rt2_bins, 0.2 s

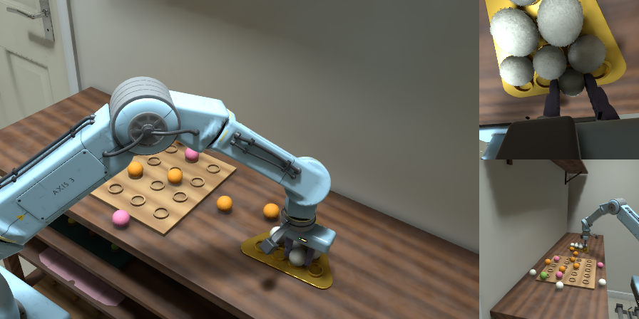R 511 -410 32, 0 0 -100, 5 -100 0, 35. Base. Camera -147 -617 758, 71 38 -59, 52 -85 8

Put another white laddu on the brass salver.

0 128 128 128 128 128 129 88 128 128 128
